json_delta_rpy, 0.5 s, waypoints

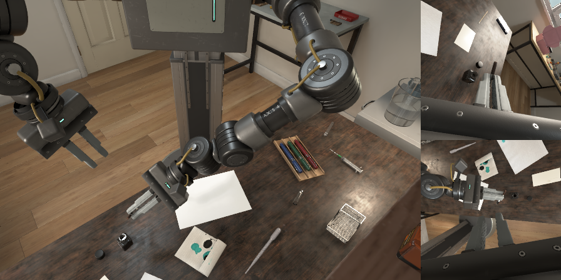R 585 -119 307, -7 34 -94, 79 -55 -26, 18. L 589 -79 120, 46 -74 -48, -47 -67 58, 7. Base. Camera 924 124 707, -70 -5 -71, -7 100 0

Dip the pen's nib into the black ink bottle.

{"right": {"position": {"x": 43.3, "y": -8.0, "z": -110.1}, "rotation": {"roll": -13.0, "pitch": -2.8, "yaw": 21.7}}, "left": {"position": {"x": 26.5, "y": -34.6, "z": 35.1}, "rotation": {"roll": 7.5, "pitch": -38.7, "yaw": -3.7}, "grip": 0.00}}
